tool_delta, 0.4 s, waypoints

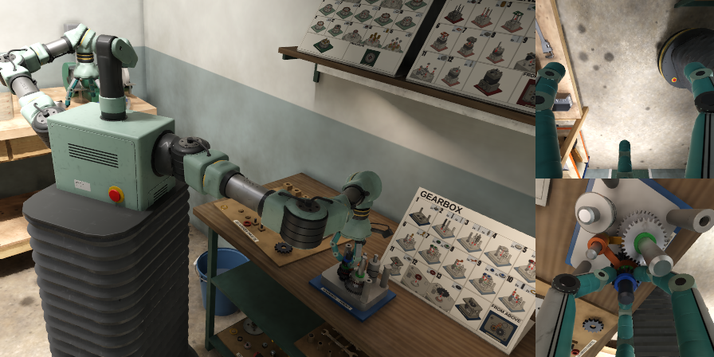R 298 731 1000, 0 100 0, -76 0 -65, 25, tips 0 -20 146, 19 10 146, -17 11 146. L -655 522 1629, 0 100 0, 95 0 -32, 142, tips 0 82 147, 71 -41 147, -71 -41 147. Base. Camera 842, 4 44 90, 100 -9 0

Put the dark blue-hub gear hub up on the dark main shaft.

R500500504500500500485t500511495i486492493m512492494 L500500500 B500500500
